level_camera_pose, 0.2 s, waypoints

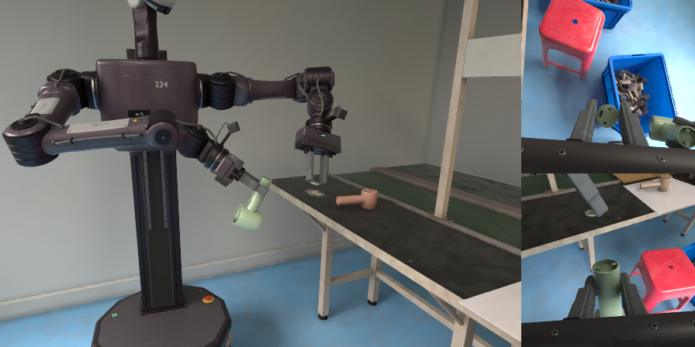R 7 251 830, 83 56 -8, -2 -11 -99, 28. L 141 224 842, -9 84 -54, -92 -27 -27, 28. Camera 406, 0 25 97, 100 -1 0
R502563457583556492498489401028 L535556461491584446408473473028

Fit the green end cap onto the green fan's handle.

R502563457583556492498489401000 L525549463489583446411467467024
